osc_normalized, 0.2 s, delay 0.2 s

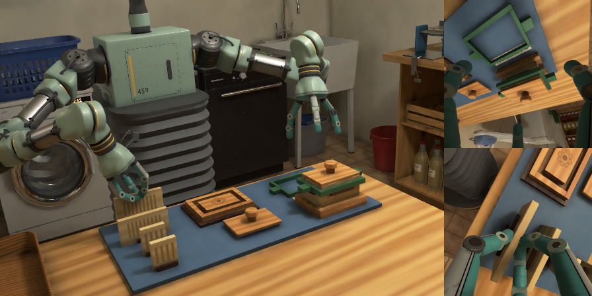R 440 -193 104, 0 39 -92, 100 -1 0, 6, tips 0 -15 147, 5 7 144, -6 7 143. L 498 315 177, 37 -17 -91, 4 98 -17, 140, tips 0 78 147, 67 -39 147, -68 -39 147. Base. Camera 1539 -467 622, -85 40 -35, 45 89 -8

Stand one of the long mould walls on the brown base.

[0.001, 0.314, 0.016, -0.023, 0.025, 0.000, 0.89, 0.000, -0.007, 0.003, -0.032, 0.029, -0.013, -0.014, -0.003, 0.004, 0.002, 0.005, -0.003, 0.000, 0.000, 0.000, -0.97, 0.000, 0.000, 0.000, 0.000, 0.000, 0.000, 0.000, 0.000, 0.000, 0.000, 0.000, 0.000]
